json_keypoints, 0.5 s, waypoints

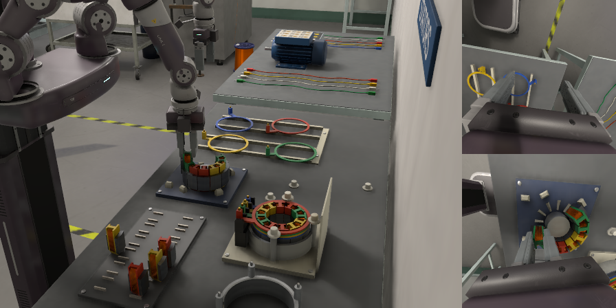R 422 -4 91, 0 1 -100, 96 26 0, 21. L 297 475 189, 0 0 -100, 0 100 0, 94. Base. Camera 893 -1087 687, -27 85 -46, 95 30 -1
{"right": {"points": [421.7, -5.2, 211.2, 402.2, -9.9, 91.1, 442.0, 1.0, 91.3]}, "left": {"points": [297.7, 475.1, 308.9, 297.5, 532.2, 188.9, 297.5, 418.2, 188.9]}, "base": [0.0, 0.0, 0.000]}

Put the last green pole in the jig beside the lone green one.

{"right": {"points": [424.4, -5.0, 188.3, 408.7, -8.7, 68.2, 440.6, 0.0, 68.3]}, "left": {"points": [297.2, 475.1, 308.9, 297.0, 532.2, 189.0, 297.0, 418.2, 188.9]}, "base": [0.2, 0.2, 0.000]}
